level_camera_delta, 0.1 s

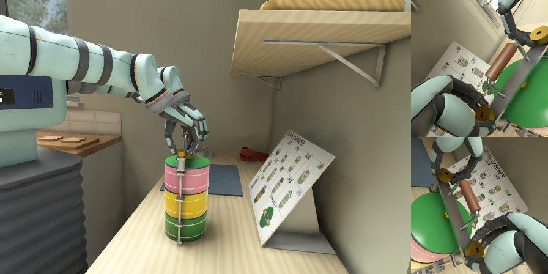R -56 141 544, -1 100 0, 93 1 37, 17, tips 12 27 103, 21 56 104, 4 57 104. L -33 141 687, -1 100 1, -94 -1 34, 20, tips 13 -24 104, 20 -56 105, 5 -56 105. Base. Camera 1259, 1 19 98, 100 -4 0

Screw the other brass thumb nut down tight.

R501499501500554500486t503525489i498488497m500488496 L501500500499554499485t501486495i499508498m500507497 B500500500
